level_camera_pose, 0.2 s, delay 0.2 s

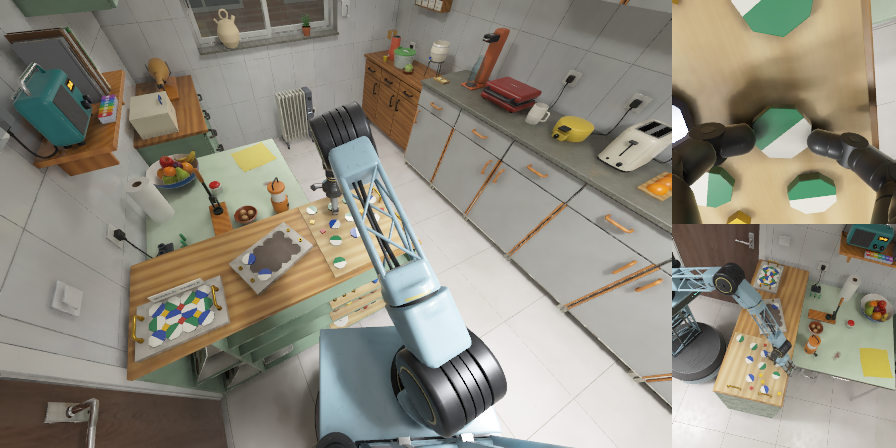R -14 885 806, 0 100 0, -13 0 99, 43, tips 0 -36 159, 30 116 164, 0 30 160, -30 116 164. Base. Camera 907, 0 79 62, 100 0 0
R497721452500600500487500599043t500500500i500500500m500500500r500500500 B500500500

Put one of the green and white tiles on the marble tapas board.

R496720452500600500487500599028t500502498i500492505m500496498r500491506
